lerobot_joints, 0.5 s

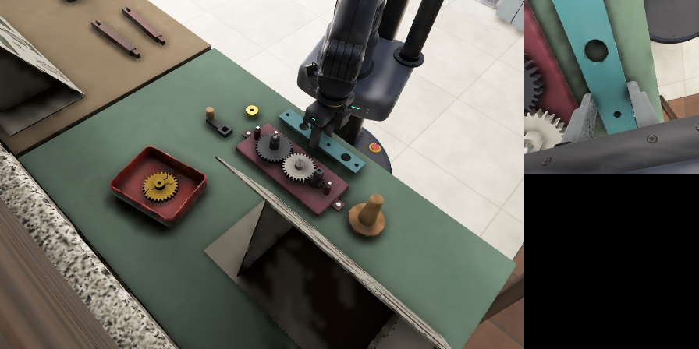R joints -12 24 109 0 47 -63, 399 70 26, 0 0 -100, -96 26 0, 39. Torso joints 417. Base. Camera 1043 220 761, -53 -24 -81, -48 87 6
{"j1.pos": -11.6, "j2.pos": 23.8, "j3.pos": 109.1, "j4.pos": -0.1, "j5.pos": 47.1, "j6.pos": -63.0, "grip.pos": 35, "t1.pos": 417.5, "forward.pos": 0.0, "left.pos": 0.0, "turn_left.pos": 0.0}

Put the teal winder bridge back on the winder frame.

{"j1.pos": -11.5, "j2.pos": 21.7, "j3.pos": 108.3, "j4.pos": -0.1, "j5.pos": 50.0, "j6.pos": -63.1, "grip.pos": 27, "t1.pos": 417.5, "forward.pos": -0.1, "left.pos": 0.0, "turn_left.pos": 0.0}
